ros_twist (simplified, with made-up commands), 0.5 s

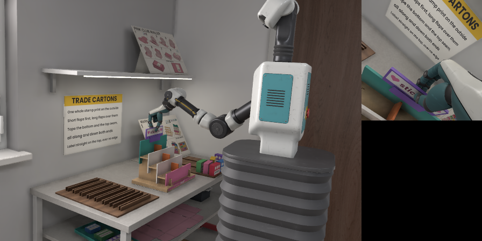R 656 -350 267, 8 -2 -100, 100 1 8, 2, tips 15 37 124, 23 55 125, 7 53 125, -10 43 56, -22 42 51. Base. Camera -170 1167 575, 40 -90 -15, -91 -42 6

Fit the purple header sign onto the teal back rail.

twist: {linear: {x: 0.000, y: 0.001, z: -0.001}, angular: {x: 0.00, y: 0.01, z: 0.00}}
gripper: {position: 0.013}
thumb: {thumb_x: 0.000, thumb_y: -0.021, thumb_z: 0.003}
index: {index_x: 0.001, index_y: 0.015, index_z: 0.001}
middle: {middle_x: 0.002, middle_y: 0.023, middle_z: 0.003}
ring: {ring_x: 0.000, ring_y: -0.003, ring_z: 0.004}
little: {little_x: 0.000, little_y: 0.000, little_z: 0.000}
cmd_vel: {linear: {x: 0.000, y: 0.000}, angular: {z: 0.000}}
